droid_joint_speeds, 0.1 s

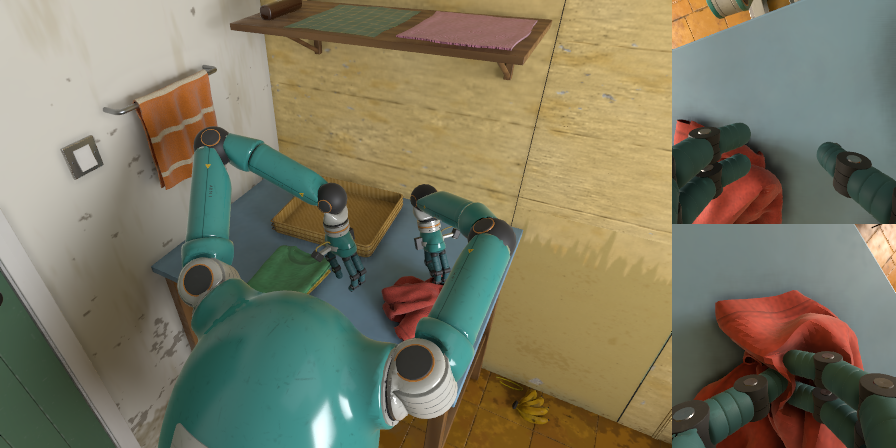R joints 132 38 -106 69 -66 96 6, 554 -117 835, -22 -32 -92, -64 -67 38, 0, tips 0 -6 142, 12 7 144, -12 7 144. L joints 155 65 -105 129 -62 62 156, 366 62 918, 0 -14 -99, 34 93 -13, 44, tips 0 31 146, 12 -30 147, -12 -30 147. Torso joints 347. Base. Camera -355 -358 1718, 68 42 -60, 50 -87 -4

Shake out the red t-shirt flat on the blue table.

[0.06, 0.32, 0.07, 0.37, -0.04, -0.35, 0.37, 1.00, 0.000, 0.000, 0.000, 0.000, 0.000, 0.000, 0.000, 0.000, 0.000, 0.00, 0.01, 0.00, 0.00, 0.00, 0.00, 0.00, 0.65, 0.000, 0.000, 0.000, 0.000, 0.000, 0.000, 0.000, 0.000, 0.000, 0.000, 0.000, 0.000, 0.00]
